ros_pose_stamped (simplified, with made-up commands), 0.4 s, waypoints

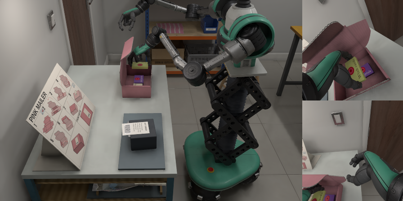R 621 -214 263, 16 65 -74, 96 -28 -3, 33, tips 15 23 124, 24 71 125, 7 71 125, -10 40 66, -22 39 60. L 535 -32 125, 0 0 -100, -100 2 0, 85, tips 16 2 124, 23 -98 125, 6 -98 125, -10 -43 56, -22 -42 51. Base. Camera 480 1403 901, 0 -81 -58, -100 0 0
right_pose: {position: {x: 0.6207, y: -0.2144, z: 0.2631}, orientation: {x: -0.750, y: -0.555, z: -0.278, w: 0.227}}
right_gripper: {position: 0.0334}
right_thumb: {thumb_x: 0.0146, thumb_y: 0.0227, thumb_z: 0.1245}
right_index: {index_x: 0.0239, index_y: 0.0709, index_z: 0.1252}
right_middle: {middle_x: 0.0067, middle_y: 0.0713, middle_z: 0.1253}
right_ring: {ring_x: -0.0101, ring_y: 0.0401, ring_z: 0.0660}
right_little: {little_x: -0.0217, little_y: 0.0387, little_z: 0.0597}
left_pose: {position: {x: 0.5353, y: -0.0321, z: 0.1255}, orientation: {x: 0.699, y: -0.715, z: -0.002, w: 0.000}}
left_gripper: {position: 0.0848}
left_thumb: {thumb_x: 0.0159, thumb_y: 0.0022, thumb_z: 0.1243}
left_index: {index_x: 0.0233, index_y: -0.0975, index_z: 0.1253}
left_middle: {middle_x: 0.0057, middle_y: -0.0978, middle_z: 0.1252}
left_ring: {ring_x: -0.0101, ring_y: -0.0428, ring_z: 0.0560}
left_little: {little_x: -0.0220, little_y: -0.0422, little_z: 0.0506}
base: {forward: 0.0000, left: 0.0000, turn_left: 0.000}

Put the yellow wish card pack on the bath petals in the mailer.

right_pose: {position: {x: 0.6208, y: -0.2139, z: 0.2635}, orientation: {x: -0.749, y: -0.557, z: -0.276, w: 0.229}}
right_gripper: {position: 0.0332}
right_thumb: {thumb_x: 0.0153, thumb_y: 0.0238, thumb_z: 0.1236}
right_index: {index_x: 0.0239, index_y: 0.0710, index_z: 0.1252}
right_ring: {ring_x: -0.0102, ring_y: 0.0402, ring_z: 0.0654}
right_little: {little_x: -0.0214, little_y: 0.0387, little_z: 0.0597}
left_pose: {position: {x: 0.5453, y: -0.0321, z: 0.0705}, orientation: {x: 0.699, y: -0.715, z: -0.003, w: 0.001}}
left_gripper: {position: 0.0703}
left_thumb: {thumb_x: 0.0159, thumb_y: -0.0178, thumb_z: 0.1252}
left_index: {index_x: 0.0230, index_y: -0.0859, index_z: 0.1260}
left_middle: {middle_x: 0.0056, middle_y: -0.0897, middle_z: 0.1253}
left_ring: {ring_x: -0.0102, ring_y: -0.0431, ring_z: 0.0559}
left_little: {little_x: -0.0216, little_y: -0.0422, little_z: 0.0505}
base: {forward: 0.0002, left: -0.0001, turn_left: 0.000}
